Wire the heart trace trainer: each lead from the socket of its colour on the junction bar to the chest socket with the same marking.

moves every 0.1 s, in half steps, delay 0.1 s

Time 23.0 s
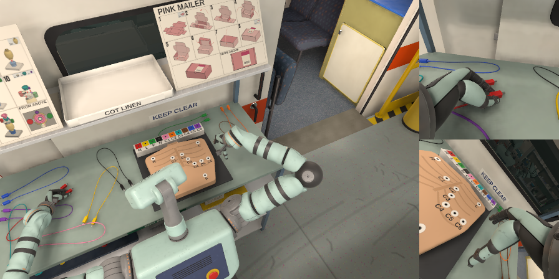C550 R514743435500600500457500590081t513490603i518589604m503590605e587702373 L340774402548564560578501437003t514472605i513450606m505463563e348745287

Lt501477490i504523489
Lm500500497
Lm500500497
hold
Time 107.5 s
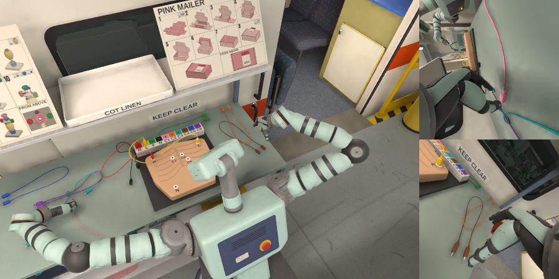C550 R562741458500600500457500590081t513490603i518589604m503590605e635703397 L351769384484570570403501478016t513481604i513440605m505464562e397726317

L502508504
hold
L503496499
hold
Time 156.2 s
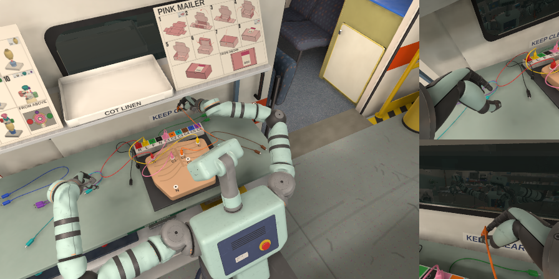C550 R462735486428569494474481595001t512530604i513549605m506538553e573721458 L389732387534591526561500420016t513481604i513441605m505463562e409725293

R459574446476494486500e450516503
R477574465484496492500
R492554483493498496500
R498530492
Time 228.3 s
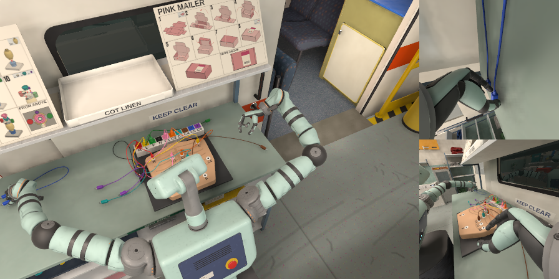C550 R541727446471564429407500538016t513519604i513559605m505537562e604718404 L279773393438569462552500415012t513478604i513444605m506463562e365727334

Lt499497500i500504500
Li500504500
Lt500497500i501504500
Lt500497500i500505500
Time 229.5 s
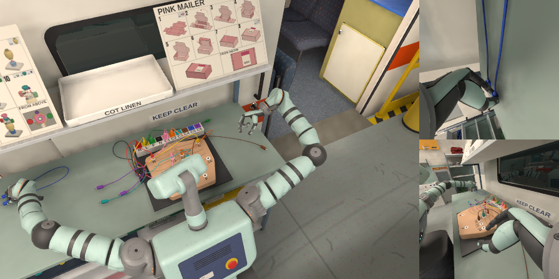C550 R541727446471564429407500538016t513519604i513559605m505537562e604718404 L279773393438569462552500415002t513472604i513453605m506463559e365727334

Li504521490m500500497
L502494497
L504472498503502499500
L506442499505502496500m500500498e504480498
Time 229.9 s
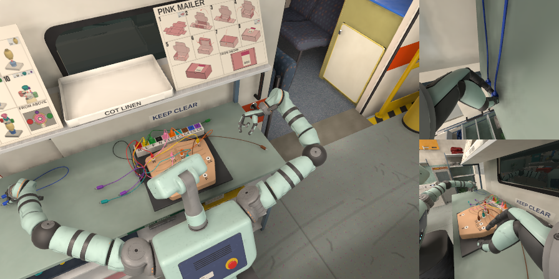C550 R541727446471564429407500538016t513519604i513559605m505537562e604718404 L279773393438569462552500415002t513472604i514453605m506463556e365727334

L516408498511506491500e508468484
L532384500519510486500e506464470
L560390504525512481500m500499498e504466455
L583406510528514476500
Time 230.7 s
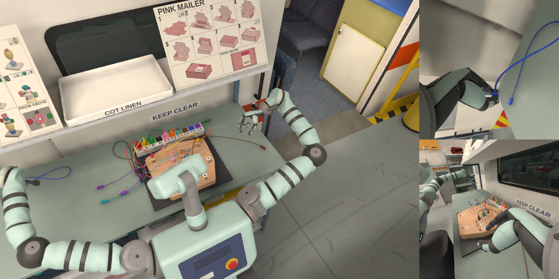C550 R541727446471564429407500538016t513519604i513559605m505537562e604718404 L304741397455589494540514410002t513472604i514453605m506462553e367716315

L626488520514510476500
L626490520513510477500
L628494521512510479500
L627496523510508478500
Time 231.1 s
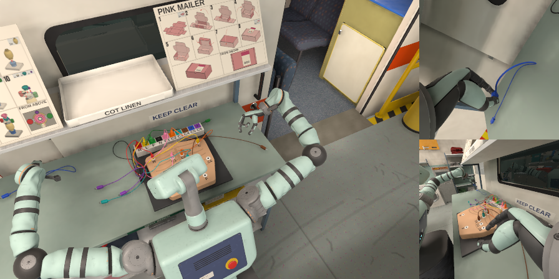C550 R541727446471564429407500538016t513519604i513559605m505537562e604718404 L331738403470595507536518408002t513472604i514453605m506462553e367717308

L627498523507508478500
L625498522507510478500e504484512
L625498522507510478500
L625498522506508480500
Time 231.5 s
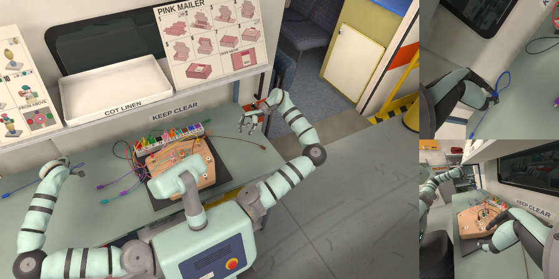C550 R541727446471564429407500538016t513519604i513559605m505537562e604718404 L359738408485598515533519407002t513472604i514453605m506462553e368716307

L627500523505508479500
L627498523505508479500
L627498523505508479500
L627500523503508481500e513466552
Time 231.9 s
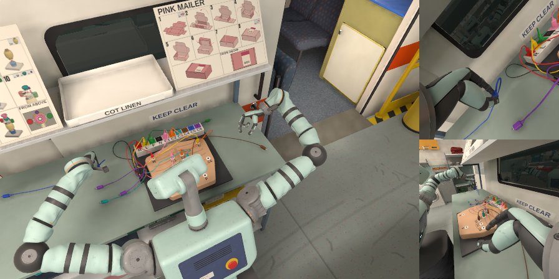C550 R541727446471564429407500538016t513519604i513559605m505537562e604718405 L390738414502598520530518406002t513472604i514453605m506462553e369710316

L625500522503508481500e520462557
L625498522503508481500
L625498522502510479500
L625498522502510479500
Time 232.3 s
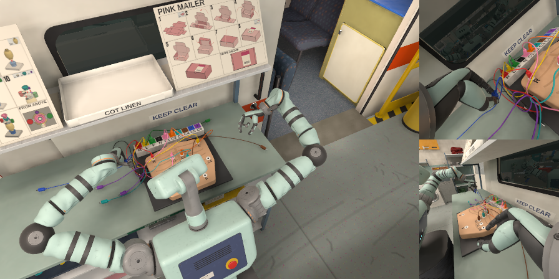C550 R541727446471564429407500538016t513519604i513559605m505537562e604718405 L414738419514597521527517405002t513472604i514453605m506462553e372704325

L624500523500510478500
L624502523501510477500e542472577
L624502523501510477500
L624500521500510476500
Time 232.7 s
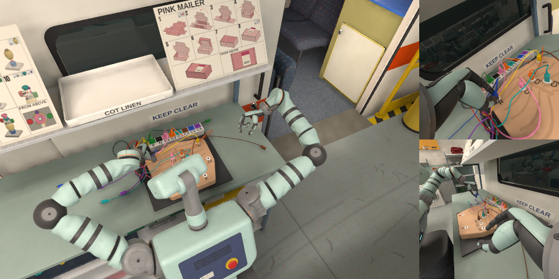C550 R541727446471564429407500538016t513519604i513559605m505537562e604718404 L442739425530593520523513403002t513472604i514453605m506462553e380697341

L624504523498512474500
L623506525496514473500
L621510524494516467500
L614516524491518463500e544534578
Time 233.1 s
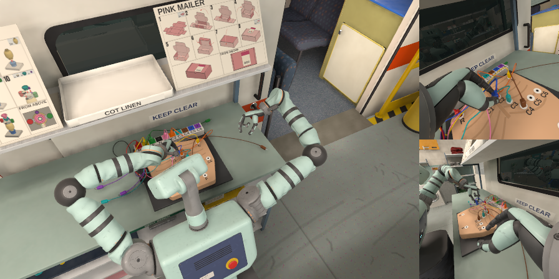C550 R541727446471564429407500538016t513519604i513559605m505537562e604718404 L470740430547587514516507402002t513472604i514453605m506462553e392695358

L584538518491518467500
L554556510492514473500
L525548505495508482500
L507530500
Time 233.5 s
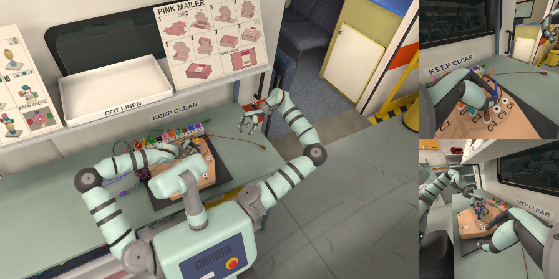C550 R541727446471564429407500538016t513519604i513559605m505537562e604718404 L489747434567574501504498400002t513472604i514453605m506462553e398704372

L502512497
L501502496501500498500
hold
hold
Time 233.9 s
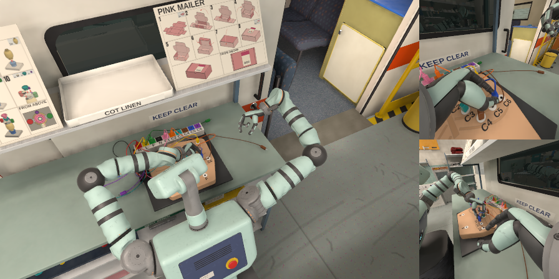C550 R541727446471564429407500538016t513519604i513559605m505537562e604718404 L491752434569572500503497400002t513472604i514453605m506462553e397708374

hold
hold
L498498496
L497498498
hold
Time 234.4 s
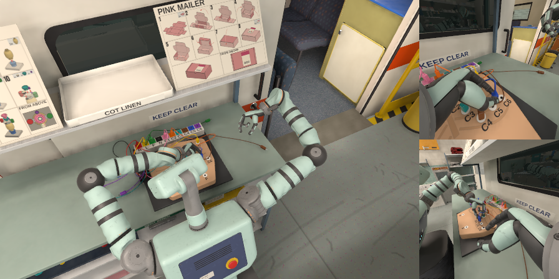C550 R541727446471564429407500538016t513519604i513559605m505537562e604718404 L491752434570572500503497400002t513472604i514453605m506462553e397708374

hold
hold
L498502496
L497508498503500499500
L497510498
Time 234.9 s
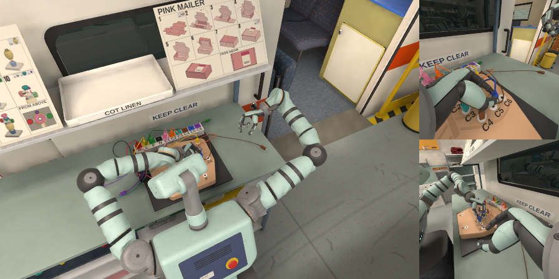C550 R541727446471564429407500538016t513519604i513559605m505537562e604718404 L490752434570572500503497400002t513472604i514453605m506462553e397708374

L497508498
L499506497
L499506497
L499506497
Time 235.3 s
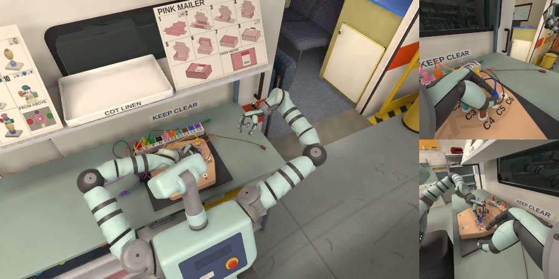C550 R541727446471564429407500538016t513519604i513559605m505537562e604718404 L490755435570572501503498400002t513472604i514453605m506462553e396710375

L499508497
hold
hold
hold
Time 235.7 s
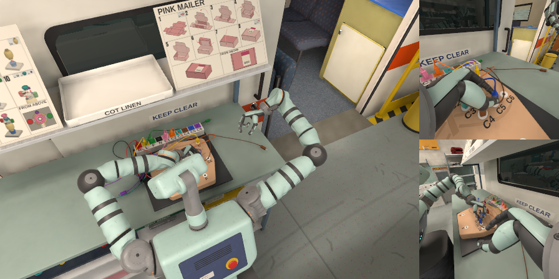C550 R541727446471564429407500538016t513519604i513559605m505537562e604718404 L490756435570572501503498400002t513472604i514453605m506462553e396711375

Lt504469484i506531481
Lt505463479i508536475
Lt505463478i508536474
L501502496i508536474
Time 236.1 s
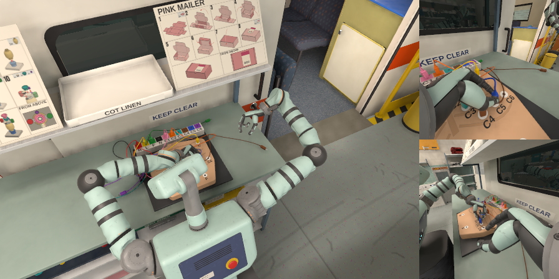C550 R541727446471564429407500538016t513519604i513559605m505537562e604718404 L490756435570572501503498400002t513472604i514453605m506462553e396711375

L501504496t505462478
L501506496
L501510496
L501512496
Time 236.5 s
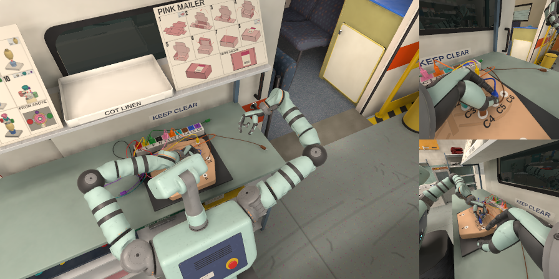C550 R541727446471564429407500538016t513519604i513559605m505537562e604718404 L490756435570572501503499400002t512472604i514453605m506462553e396712375

L501514496
L502514497
L502514497
hold
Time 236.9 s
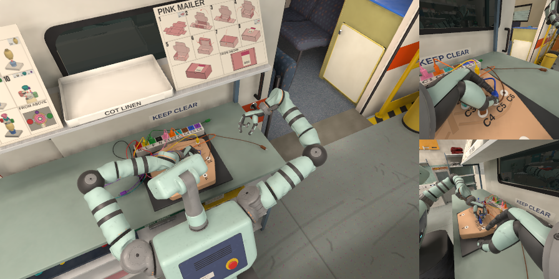C550 R541727446471564429407500538016t513519604i513559605m505537562e604718405 L490757434570571501503499400002t513472604i514453605m506462553e395713376

hold
hold
hold
hold
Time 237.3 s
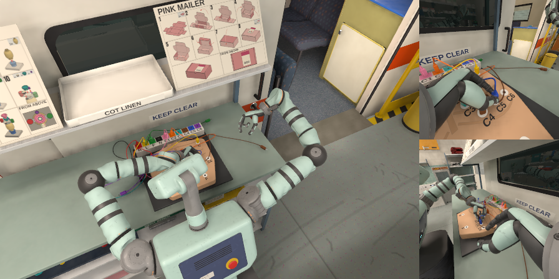C550 R541727446471564429407500538016t513519604i513559605m505537562e604718405 L490758435570571501503499400001t513471604i514453605m506462553e395713376

L501502496i508537474
L501496496t503472486i505528484m500500502
L501496496t501492497i501507496m500501506
L499494494t501507501i499490500
L489486495t501510501i499488500m499501507
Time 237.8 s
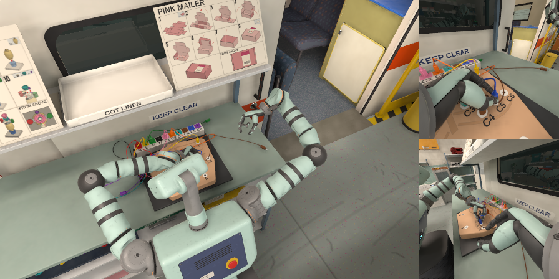C550 R541727446471564429407500538016t513519604i513559605m505537562e604718405 L490758435570572501503498400002t512472604i514452605m506462555e396713376

L476474496t501511501i499487500e487480479
L462452496t500507500i499493500m500501503
L452430496t499502500i499498500m500500502
L449418497i500501500
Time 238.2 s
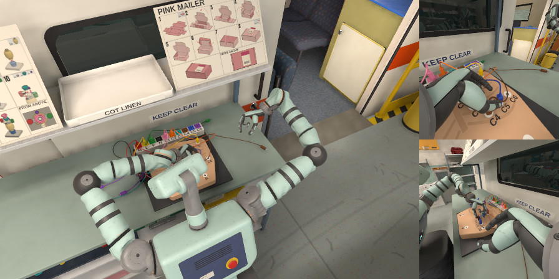C550 R541727446471564429407500538016t513519604i513559605m505537562e604718404 L484750434570572501503498400018t513482604i513439605m505464562e392706368

L453418498t500499500
L468424498t500499500
L481432497i500501500
L491452496
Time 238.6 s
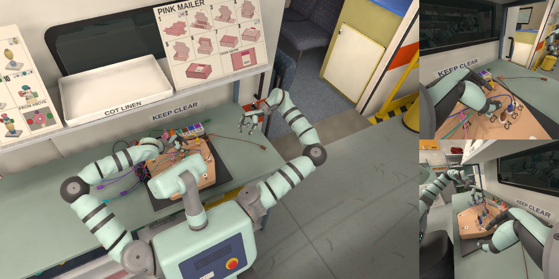C550 R541727446471564429407500538016t513519604i513559605m505537562e604718404 L476735434570572501503498400017t513481604i513440605m505463562e388703362

L497474498
L499488497
hold
hold
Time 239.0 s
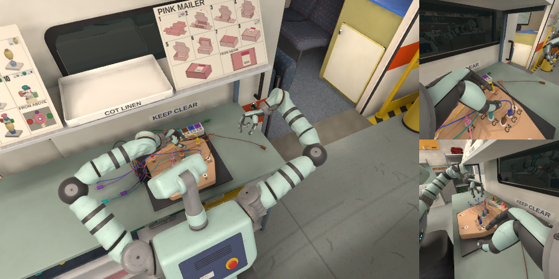C550 R541727446471564429407500538016t513519604i513559605m505537562e604718404 L474728434570572501503498400016t513481604i513440605m505463562e388702361

hold
B500497500
B500487500
B500474500
B500461500
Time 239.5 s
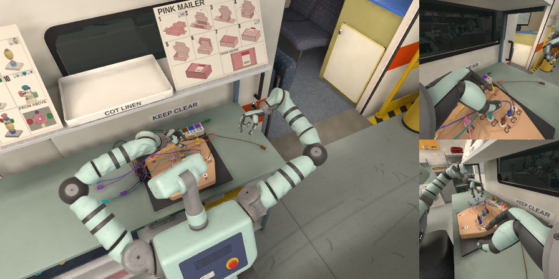C550 R542726446471565429407500538016t513519604i513559605m505537562e606718405 L475728434570571501503498400016t513481604i513440605m505463562e390702362

B500450500
B500443500
B500440500
B500440499
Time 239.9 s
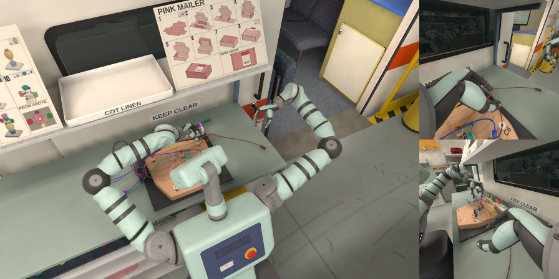C550 R565727457471564429407500538016t513519604i513559605m505537562e631718417 L498728445570572501503498400016t513481604i513440605m505463562e415702374

B500443499
B500450500
B500460500
B500472500
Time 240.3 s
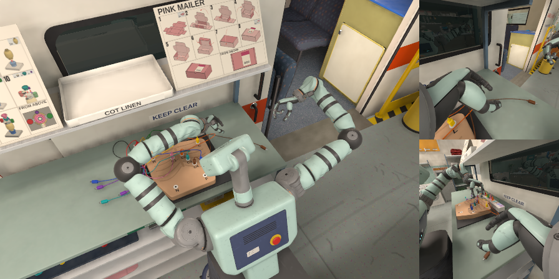C550 R585727467471564429407500538016t513519604i513559605m505537562e647718425 L518729455569572501503498400016t513481604i513440605m505463562e431702381

L492496494 B500485500
hold
hold
hold
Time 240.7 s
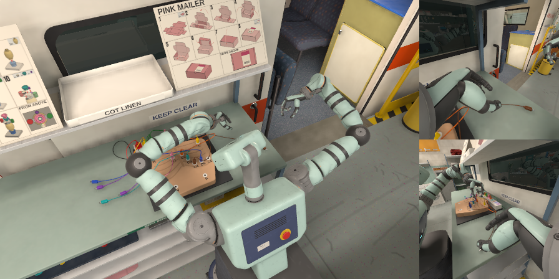C550 R592727470471564429407500538016t513519604i513559605m505537562e654718428 L525728458570572501503498400016t513481604i513440605m505463562e438702385

hold
hold
hold
hold
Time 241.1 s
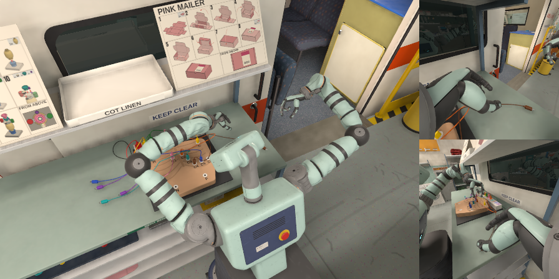C550 R592727470471564429407500538016t513519604i513559605m505537562e654718428 L524728458570572501503498400016t513481604i513440605m505463562e438702385

hold
B495501500
B482505500
B467508500
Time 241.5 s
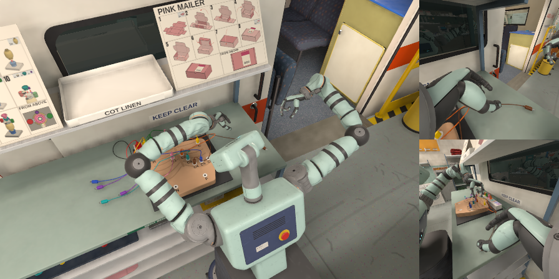C550 R591727470471564429407500538016t513519604i513559605m505537562e654718427 L524729458570572500503498400016t513481604i513440605m505463562e438702384

B458511500
B457511500
B464509500
B479505500
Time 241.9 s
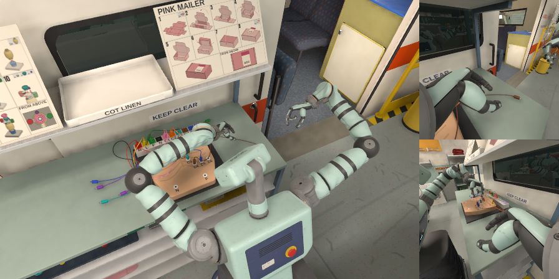C550 R595726451471565430407499538016t513519604i513559605m505537562e658717410 L528727439570572501503499400016t513481604i513440605m505463562e441701367

hold
hold
hold
hold
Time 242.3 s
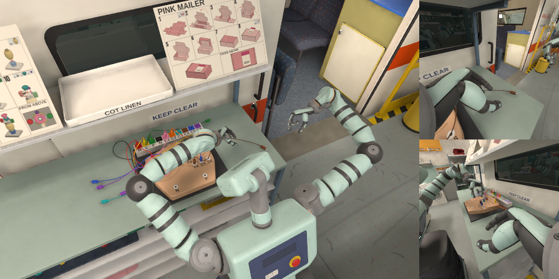C550 R596727448471564429407500538016t513519604i513559605m505537562e658718407 L529729437570572500503498400016t513481604i513440605m505463562e443702363

hold
hold
hold
hold
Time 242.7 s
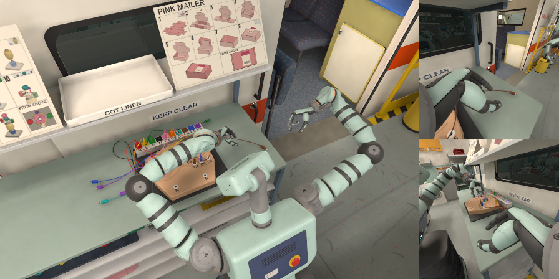C550 R596726447471564429407500538016t513519604i513559605m505537562e659718406 L529728435570572501503498400016t513481604i513440605m505463562e443702363

hold
hold
L482502495503496509500
L460512495503492521500
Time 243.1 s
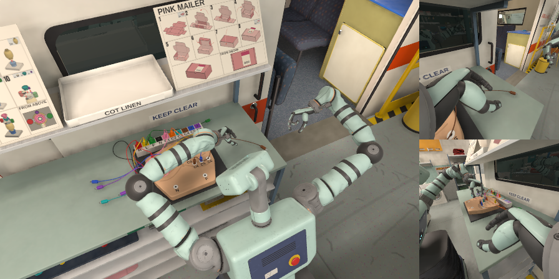C550 R596727448471564429407500538016t513519604i513559605m505537562e659718406 L529728436570572501503498400016t513481604i513440605m505463562e443702363

L431520492504488534500
L407524488505486542500
L396524483504486541500
L391522479500488539500
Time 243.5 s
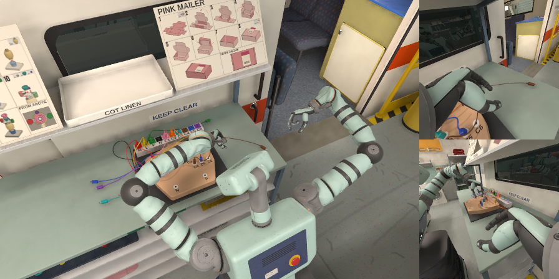C550 R596727448471564429407500538016t513519604i513559605m505537562e659718406 L514734435551585508511503401016t513481604i513440605m505463562e440699356

L389520476498488535500
L390518474497488534500e475504452
L391518472496490531500e476506453
L392518471496490531500
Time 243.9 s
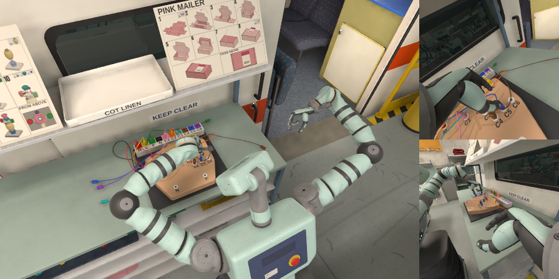C550 R596727448471564429407500538016t513519604i513559605m505537562e659718406 L487740430524597511519507402016t513481604i513440605m505463562e432700342

L390518469494490530500
L389520468493490529500
L389518468493490529500
L390518467490488529500
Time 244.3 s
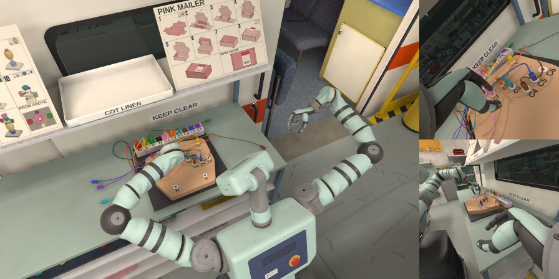C550 R596727447471564429407500538016t513519604i513559605m505537562e659718406 L465744424505599509524507403016t513481604i513440605m505463562e428704334

L392516463490488529500
L392512463490488529500
L391512461487488530500e493512471
L393514459483488532500
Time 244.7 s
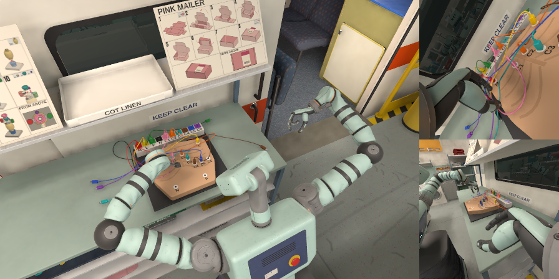C550 R596727447471564429407500538016t513519604i513559605m505537562e659718406 L441748417483599501531507405016t513481604i513440605m505463562e424709325

L398522458481486535500
L406536456479484534500
L426550462483488529500
L445556470485492522500
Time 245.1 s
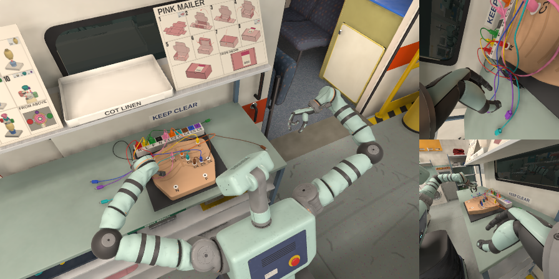C550 R596727447471564429407500538016t513519604i513559605m505537562e659718406 L418753407461591486539502408016t513481604i513440605m505463562e423712320

L467542480491494513500
L485522490496496507500
L494508494
hold
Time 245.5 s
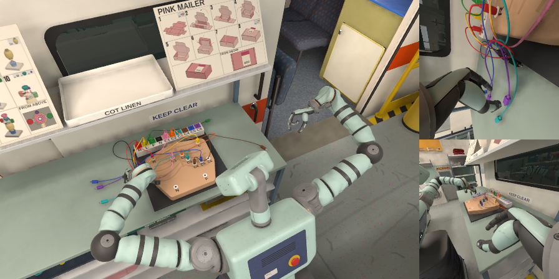C550 R596727447471564429407500538016t513519604i513559605m505537562e659718406 L410763403452585477543500410016t513481604i513440605m505463562e421715320

hold
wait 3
L503496499
hold
L501498498
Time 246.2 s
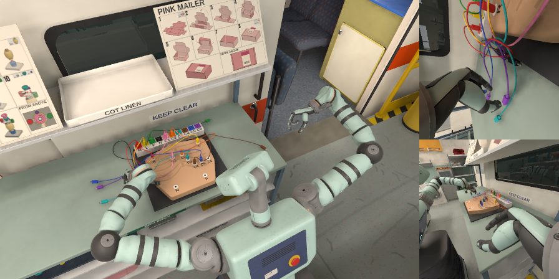C550 R596727447471564429407500538016t513519604i513559605m505537562e659718406 L410763403452585477544500410016t513481604i513440605m505463562e421715320

hold
hold
L490528491500506500500
L478554485500510500500
L478548485500508500500
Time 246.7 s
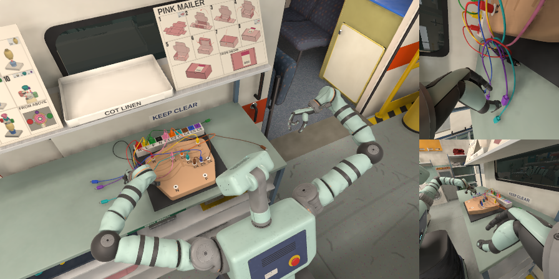C550 R596727447471564429407500538016t513519604i513559605m505537562e659718406 L408768402452585478541500409016t513481604i513440605m505463562e421717318

L488528489
L494512494
hold
hold
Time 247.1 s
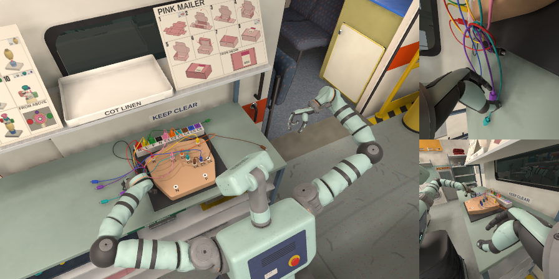C550 R596727447471564429407500538016t513519604i513559605m505537562e659718406 L406773401451585479539500408016t513481604i513440605m505463562e420719317

hold
Lt500497500i500502500
Lt500495500i500504500
hold
Lt500495500i500504500
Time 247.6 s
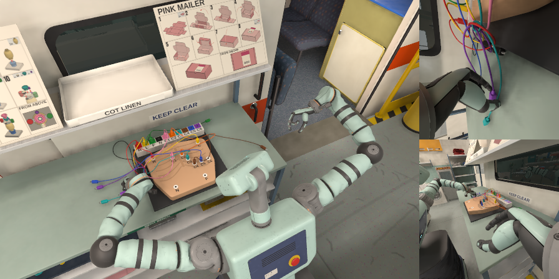C550 R596727447471564429407500538016t513519604i513559605m505537562e659718406 L406773401451585479539500408012t513478604i513443605m505463562e420719317

L501498498t500496500i500504500
Lt500496500i500504500
Lt500496500i500505500
Lt500496500i500505500
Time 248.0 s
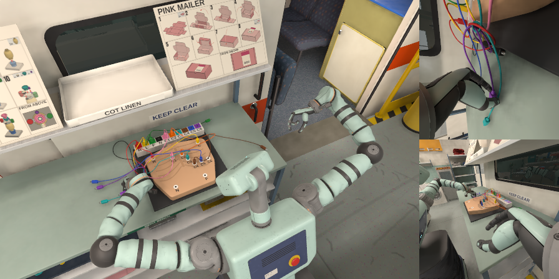C550 R596727447471564429407500538016t513519604i513559605m505537562e659718406 L406773401451585479539500408006t513473605i513446605m505463562e420719317

Lt500495500i500505500
Lt500499499i500502499
Lt501489497i502511497m500500499
Lt502481493i504520492m500500497
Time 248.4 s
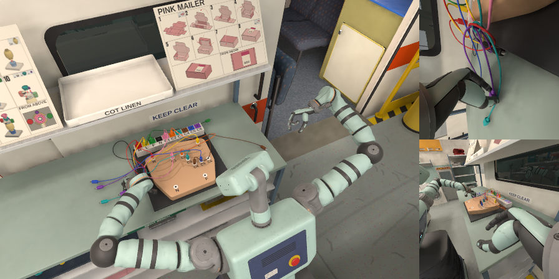C550 R596727447471564429407500538016t513519604i513559605m505537562e659718406 L406773401451585479539500408003t513472605i513449606m505463562e420719317

Li503518493
Lt502481493i502520492m500500497
L499504497500502500500t504479492i499521491m500500497
Lt504481493i502519492
